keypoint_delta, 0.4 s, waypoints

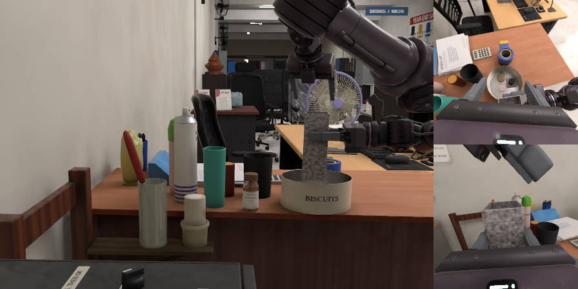R 251 156 1165, -98 3 19, 19 0 98, 60. L 257 56 1215, 25 75 61, 92 1 -40, 84. Camera 376, 0 16 99, 100 -1 0

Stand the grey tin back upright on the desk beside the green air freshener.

R478497513501501510498501491 L489537452478497532465500491
